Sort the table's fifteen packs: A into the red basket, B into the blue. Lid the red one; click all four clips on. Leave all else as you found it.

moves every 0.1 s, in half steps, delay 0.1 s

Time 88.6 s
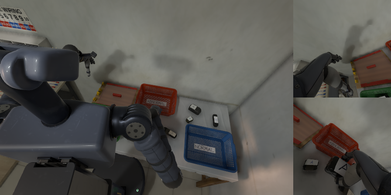C554 R519716370500600499530501595050t515514624i524579625m506578625r490541557l478541552e535676270 L417652418500600500501500400096t515512623i521394624m504394625r487393622l472396602e347636369

R471492600500494500500r499501499
R471504600500494500500
R471514600
R472532593502496500500
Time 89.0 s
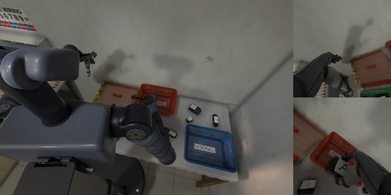C554 R513714392500600499526501597050t515514624i524579625m506578625r490542556l478542551e532684294 L417652418500600500500500400096t515512623i521394624m504394625r487393622l472396602e347636369

R476548584502494500500
R480568565
R487582545502498502500
R492584522502498502500e486504511
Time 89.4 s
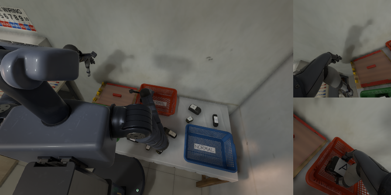C554 R507724410500600498523501597050t515514624i524579625m506578625r490542556l478542551e525686310 L417652418500600500501500400096t515512623i521394624m504394625r487393622l472396602e347636369

R497578507
R502566500
R499554496
R499540496500500500500
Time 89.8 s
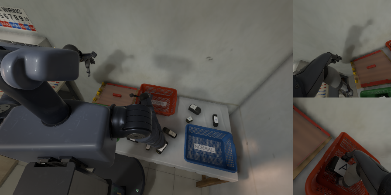C554 R506741414500600499522501598050t515514624i524579625m506578625r490542556l478542551e522687312 L417652418500600500500500400096t515512623i521394624m504394625r487393622l472396602e347636369

R500526498
R500512500
hold
hold
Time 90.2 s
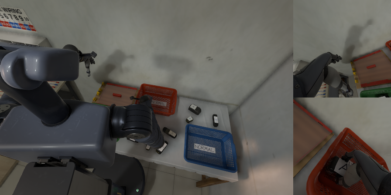C554 R506747413500600499522501598050t515514624i524579625m506578625r490542556l478542551e521688312 L417652418500600500500500400096t515512623i521394624m504394625r487393622l472396602e347636369

hold
R500502498t500509499i500495500m500495499
Rt500501500i500499500m500499500
Rt500499500i500502500m500502500
R502500500t500498500i500503500m500503500
Rt500497500i500504500m500504500
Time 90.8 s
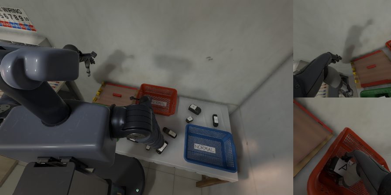C554 R506747413500600499522501598053t515512624i524580625m506579626r490542556l478542551e521688312 L417652418500600500500500400096t515512623i521394624m504394625r487393622l472396602e347636369

R500496500t500493500i500507500m500508500r500499502l500499502
R500480500t500486500i500515500m500515500r500499504l500498504
R500460500t500485500i500515500m500516500l500499503
R500442498500498498500r500499506l501498503
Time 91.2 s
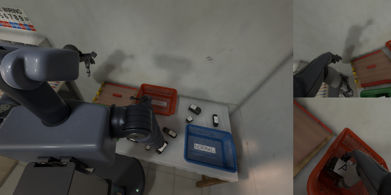C554 R506746413500600499522501597070t515504625i524589626m506589626r490541558l478540553e521687312 L417652418500600500500500400096t515512623i521394624m504394625r487393622l472396602e347636369

R497428495500496498500t500496500l501498503
R495418485499490494500i500501500r500499505l501499503
R490414469498484490500r500500502
R481424447497480486500r500500502l501500501
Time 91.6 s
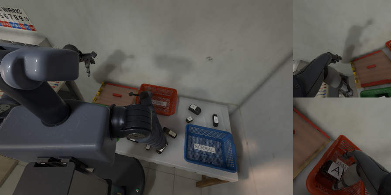C554 R506731412502600499519500598090t515494625i524599626m506599626r490540564l478538557e525686311 L417652418500600500500500400096t515512623i521394624m504394625r487393622l472396602e347636369

R475440427497478486500l500500501
R472464412499478484500
R469488404499476484500l500501501e530486437
R469512404499476484500
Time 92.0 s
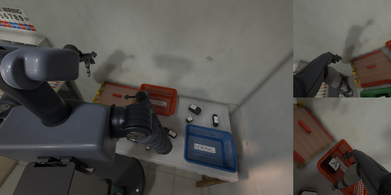C554 R502718398513599500504500600090t515494625i524599626m506600626r490540566l478538559e531685302 L417652418500600500500500400096t515512623i521394624m504394625r487393622l472396602e347636369

R472530412499478486500
R478546429500482490500
R484558448500486492500
R490560469501492494500
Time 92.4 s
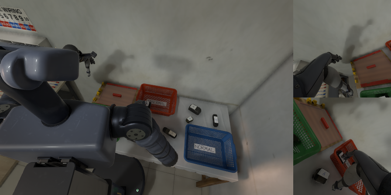C554 R496723379523597503488500599090t515494625i524599626m506600626r490540566l478539559e535681288 L417652418500600500500500400096t515512623i521394624m504394625r487393622l472396602e347636369

R495554485
R496542493500498500500
R499530496
R500516498
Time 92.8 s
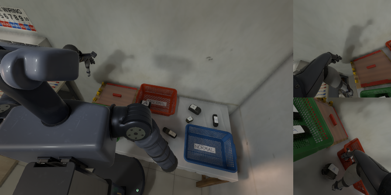C554 R495734375526597504484500599090t515494625i524599626m506600626r490540566l478539559e533681283 L417652418500600500500500400096t515512623i521394624m504394625r487393622l472396602e347636369

hold
hold
hold
hold
R502518500t500504500i500496500m500496500
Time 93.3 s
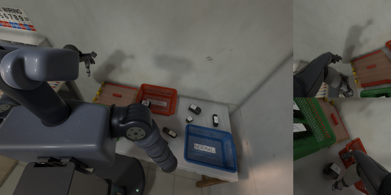C554 R495736375526597504483500599090t515494625i524599626m506600626r490540566l478539559e533681283 L417652418500600500500500400096t515512623i521394624m504394625r487393622l472396602e347636369

R502536500500498500500
R502546500t500504500i500496500m500496500
R502544500t500503500i500496500m500496500
R502536500t500504500i500496500m500496500
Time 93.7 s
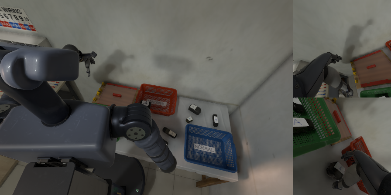C554 R495744375526597504483500598081t515499625i524595626m506595626r490540566l478539559e532682283 L417652418500600500500500400096t515512623i521394624m504394625r487393622l472396602e347636369

R502524500i500496500m500496500
R502512500t500503500i500496500m500495500
Rt500503500i500496500m500495500
Rt500503500i500496500m500495500
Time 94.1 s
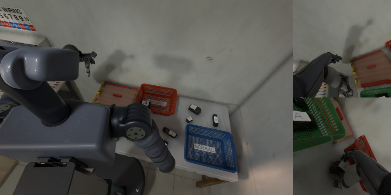C554 R495748375525597504482500598072t515503625i524589626m506590626r490540566l478539559e531682283 L417652418500600500500500400096t515512623i521394624m504394625r487393622l472396602e347636369

R500500500t500503500i500496500m500495500
Rt500503500i500496500m500495500
Rt500503500i500496500m500495500
Rt500503500i500496500m500495500
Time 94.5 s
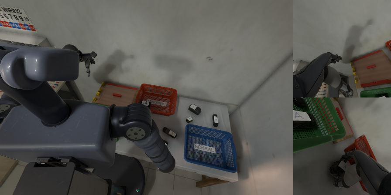C554 R496749375526597504482500598063t515506625i524584626m506583626r490540566l478539559e531682283 L417652418500600500500500400096t515512623i521394624m504394625r487393622l472396602e347636369

Rt500503500i500495500m500495500
Rt500504500i500495500m500495500
Ri500495500m500494500
Rt500504500i500495500m500494500
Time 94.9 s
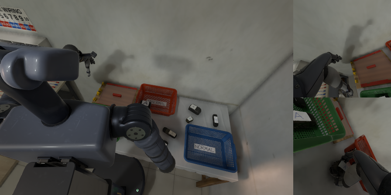C554 R496749375525597504482500598053t515510625i524579626m506577626r490540566l478539559e531682283 L417652418500600500500500400096t515512623i521394624m504394625r487393622l472396602e347636369

Rt500504500i500494500m500494500
Rt500499500i500494500m500499500
Rt500504500i500498500m500498499
Rt500512499i499497499m500495498r500500497l501500498
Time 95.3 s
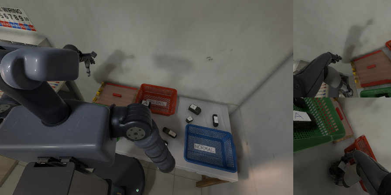C554 R496748375525597504482500598049t515510625i524574626m506573626r490540566l478539559e531682283 L417652418500600500500500400096t515512623i521394624m504394625r487393622l472396602e347636369

Rt501519497i499494498m500492497
R500496500t501519497i499493498m500492497r500500497l501500497
R500480500t501519497i499490498m500489497r500500497e511496504
R500458500r500500497l501500498e517494505
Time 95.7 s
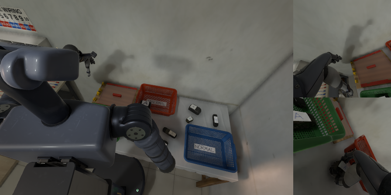C554 R496748375525597504482500598046t515513624i523574625m506573625r490540563l479539557e531682283 L417652418500600500500500400096t515512623i521394624m504394625r487393622l472396602e347636369

R500436502r500500497l500500498e519492502
R505420505500504500500r500500497l500500498e515492505
R513410516500510500500e513496516
R526408529500514498500r500501497l500501498
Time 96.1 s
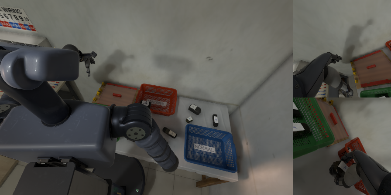C554 R496733375525597504485500599046t515512624i523574625m506572625r490540560l479539554e534681283 L417652418500600500500500400096t515512623i521394624m504394625r487393622l472396602e347636369

R542422549500516498500
R558442564498520500500
R568466574498522500500r500501499l500501498
R573488579500522500500
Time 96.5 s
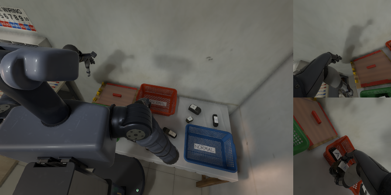C554 R506718386526597500498501600046t515512624i523574625m506572625r490541557l478540552e536681292 L417652418500600500500500400096t515512623i521394624m504394625r487393622l472396602e347636369

R573510579502520500500
R568528574500520500500r500501499l500501500
R557554562500518500500
R544574548502516498500
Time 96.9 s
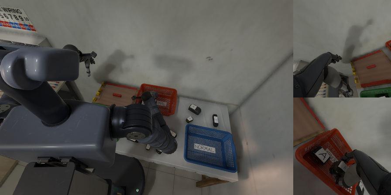C554 R521722403525597495513501599046t515512624i523574625m506572625r490542556l478542551e536682304 L417652418500600500500500400096t515512623i521394624m504394625r487393622l472396602e347636369

R528582529502514498500
R513578516502508500500
R503568504502504500500
R498556500
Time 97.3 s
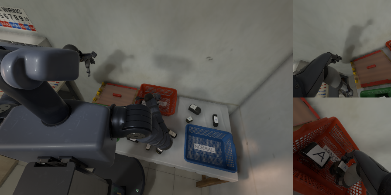C554 R527739408525597493522501598046t515512624i523574625m506572625r490542556l478542551e531684310 L417652418500600500500500400096t515512623i521394624m504394625r487393622l472396602e347636369

R498542498
R500528498
R500514498
hold
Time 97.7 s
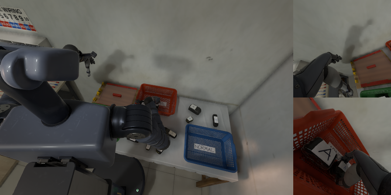C554 R527747408525596494522501598046t515512624i523574625m506572625r490542556l478542551e528685310 L417652418500600500500500400096t515512623i521394624m504394625r487393622l472396602e347636369

hold
R500500500
Rt500514498i500493499m500493498r500501500
Rt500505500i500498500m500497500r500501500
R500502500t500499500i500501500m500501500r500499500
Rt500498500i500502500m500502500r500499500
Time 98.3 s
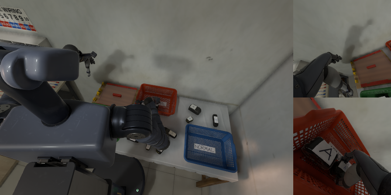C554 R527747408525597494522500598047t515512624i524574625m506573626r490543556l478542551e528685310 L417652418500600500500500400096t515512623i521394624m504394625r487393622l472396602e347636369

Rt500497500i500503500m500503500
Rt500496500i500504500m500504500
R500496500t500491500i500512500m500514500r500500503l501498502
R500478500t500495500i500511500r500499504l500499503e514494499
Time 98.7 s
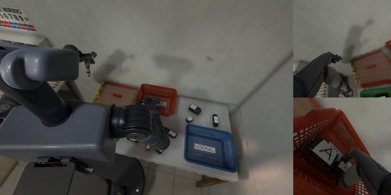C554 R527747408525597494522500598053t515508624i524577625m506576626r490542556l478542551e528685310 L417652418500600500500500400096t515512623i521394624m504394625r487393622l472396602e347636369

R500454498t500499500i500508500r500499507l501498505
R502432498500502502500l500499503
R505420493501504504500r500499504
R515416473501508506500l500500502
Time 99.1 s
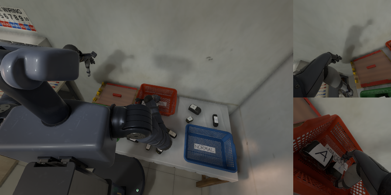C554 R527739408525597494522500597069t515504624i524588625m506588626r491541563l479540556e531684309 L417652418500600500500500400096t515512623i521394624m504394625r487393622l472396602e347636369

R524422446502514508500r500500502
R535444422502516510500
R544468406502518512500l500500502
R549486398502518512500
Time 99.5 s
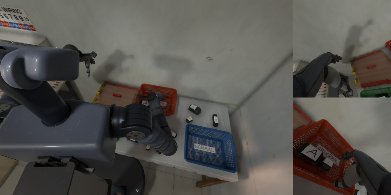C554 R531723398519598494531500595069t515505624i524588625m506589626r491540566l478540558e537682300 L417652418500600500500500400096t515512623i521394624m504394625r487393622l472396602e347636369

R549494396502520512500
R547500397504520511500
R547504399504518509500
R547512399504518509500e493452395
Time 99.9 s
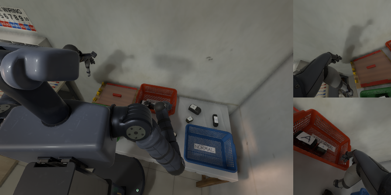C554 R541721376509599495544500590069t515505624i524588625m506589626r491540566l478540559e540675276 L417652418500600500500500400096t515512623i521394624m504394625r487393622l472396602e347636369

R546522403506518509500e485452403
R539540419505516507500
R528556437503512505500
R517562464501508504500
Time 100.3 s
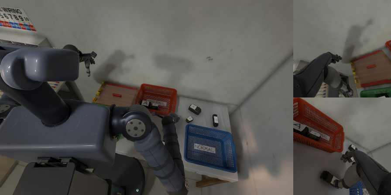C554 R550726356502600499555500584069t515505624i524588625m506589626r491540566l478540559e537666256 L417652418500600500500500400096t515512623i521394624m504394625r487393622l472396602e347636369

R509560484500504502500
R501550496
R500536498
R500518500
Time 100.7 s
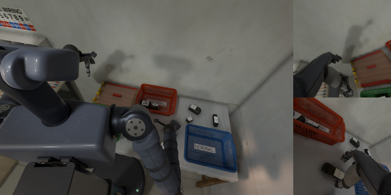C554 R553738351500600499558501582069t515505624i524588625m506589626r491540566l478540559e532667254 L417652418500600500501500400096t515512623i521394624m504394625r487393622l472396602e347636369

hold
R500500500
hold
hold
R500516498t500505500i500495500m500495500
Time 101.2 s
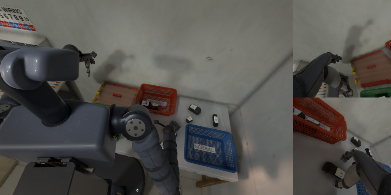C554 R553741351500600499558500582069t515505624i524588625m506589626r491540566l478540559e531668254 L417652418500600500500500400096t515512623i521394624m504394625r487393622l472396602e347636369

R499532496500498500500
R500540498t500505500i500495500m500495500
R502538498t500505500i500495500m500495500
R500532498t500505500i500495500m500495500
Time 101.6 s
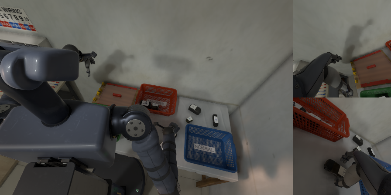C554 R553747350500600499557501582059t515510624i524583625m506583626r491541566l478540559e530670255 L417652418500600500500500400096t515512623i521394624m504394625r487393622l472396602e347636369

R500522500i500495500m500494500
R500512500t500504500i500495500m500494500
Rt500504500i500495500m500494500
Rt500504500i500495500m500494500
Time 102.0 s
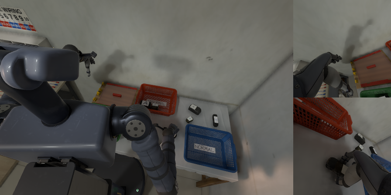C554 R553751350500600499557500582046t515515624i524577625m506576626r491540566l478540559e528672257 L417652418500600500500500400096t515512623i521394624m504394625r487393622l472396602e347636369

Rt500504500i500495500m500494500
Rt500504500i500495500m500494500
Rt500504500i500495500m500494500
Rt500504500i500495500m500494500
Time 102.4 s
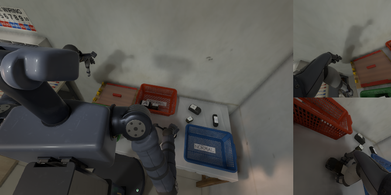C554 R553751350500600499557500582036t515519624i524570626m506569626r491540566l478540559e528672257 L417652418500600500500500400096t515512623i521394624m504394625r487393622l472396602e347636369

Rt499500500i500494500m500499499
Rt500507499i500497499m500496498
Rt501514497i499496498m500494497r499500497l501500498
Rt502521496i499494498m500492497
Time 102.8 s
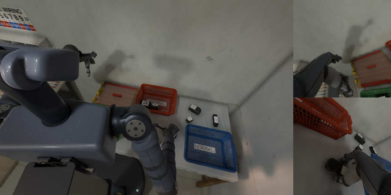C554 R553751350500600499557500582034t515519625i524567626m506567625r490540566l478540559e528672257 L417652418500600500500500400096t515512623i521394624m504394625r487393622l472396602e347636369

Rt502519496i499493498r500500497l501501497
R500496500i499491498m499490497r500500497
R500478500t501518496l501500498
R500456500r500500497l500500498
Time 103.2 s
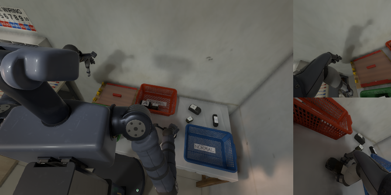C554 R553751350500600499557501582032t516521624i524568625m506567625r490541562l479540556e528672257 L417652418500600500500500400096t515512623i521394624m504394625r487393622l472396602e347636369

R500434500
R498418500r500501497l500500498e531466480
R502404500
R506396499r500501497l500501498
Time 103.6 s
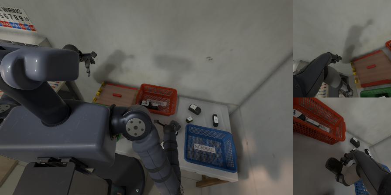C554 R553736350500600500557500582032t516521624i524568625m506567626r490541559l479540554e532667253 L417652418500600500500500400096t515512623i521394624m504394625r487393622l472396602e347636369

R523396491500496500500
R542404486500490500500
R565426477498482502500m500491497r500501499l500501499e546428477
R584448471498478502500e524442477
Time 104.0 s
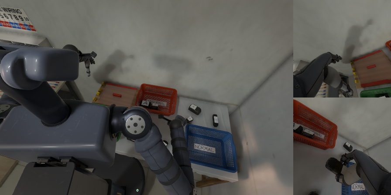C554 R559714348500600500553500585032t516521624i524568625m506567626r490541557l478541552e542654248 L417652418500600500500500400096t515512623i521394624m504394625r487393622l472396602e347636369

R597470466500476500500e513458481
R601488466500476500500e513470491
R603508463500476500500e509492502
R599526466500476498500e503518516
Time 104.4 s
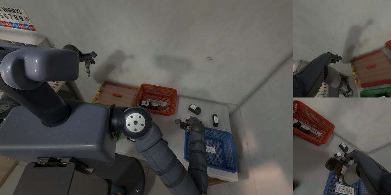C554 R580709341500600499537501593032t516521624i524568625m506567626r490542556l478542551e546644245 L417652418500600500500500400096t515512623i521394624m504394625r487393622l472396602e347636369

R586552471502480498500e491552528
R567574477502484500500e484574542
R542592484500490500500e484568544
R519600492e490552541
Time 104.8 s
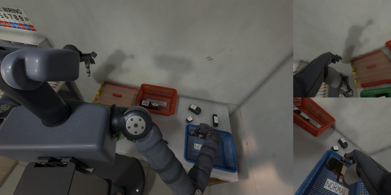C554 R597722335500600500524500597032t516521624i524568625m506567626r490542556l478542551e545653250 L417652418500600500500500400096t515512623i521394624m504394625r487393622l472396602e347636369

R505596497e491542536
R502584498
R500570500
R498556500
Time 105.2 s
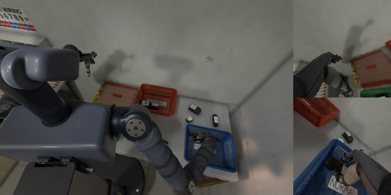C554 R599742334500600499523501597032t516521624i524568625m506567626r490542556l478542551e543663259 L417652418500600500500500400096t515512623i521394624m504394625r487393622l472396602e347636369

R500540500
R500528498
R500514498
hold
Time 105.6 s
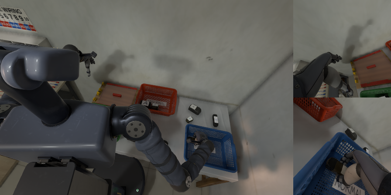C554 R599750334500600499523501597032t516521624i524568625m506567626r490542556l478542551e542668263 L417652418500600500500500400096t515512623i521394624m504394625r487393622l472396602e347636369

R500498500
hold
R500500500t500514498i499494499m500493498
Rt500505499i500498499m500498499
R500502500t500499500i500501500m500501500
Rt500498500i500502500m500502500
Rt500497500i500503500m500503500
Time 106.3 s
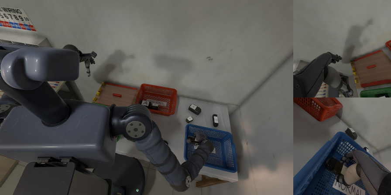C554 R599750334500600499523501597034t515519625i524569625m506568626r490542556l478542551e542668264 L417652418500600500500500400096t515512623i521394624m504394625r487393622l472396602e347636369

Rt500496500i500504500m500504500
R500496500t500490500i500513500m500514500r500500503l501498502
R500478500t500486500i500517500m500518500r500499504l500499503
R500454500500498500500t500490500m500515499r500498507l501498505
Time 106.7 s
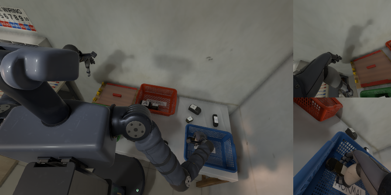C554 R599750334500600499523501597046t515514625i524575625m506574626r490542557l478542552e542668264 L417652418500600500500500400096t515512623i521394624m504394625r487393622l472396602e347636369

R498432502500494498500l500499503
R496420509499490496500r500499504
R495412527499480494500l500500502
R495414546498470490500t500501500r500500502
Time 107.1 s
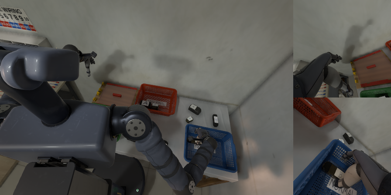C554 R598737335502600499519501598070t515504625i524588625m506589625r490540564l478540556e544662258 L417652418500600500500500400096t515512623i521394624m504394625r487393622l472396602e347636369

R492434565500464488500
R491456577500464488500l500500502
R488476584502464487500
R489490586502464487500
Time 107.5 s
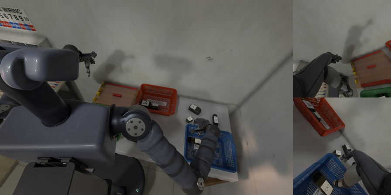C554 R597723348511599500495501600069t515505625i524588625m506589625r490540565l478540558e552656261 L417652418500600500501500400096t515512623i521394624m504394625r487393622l472396602e347636369

R489504586504464489500l501499501
R491516585504464489500
R491536577504466489500
R493550567504470489500
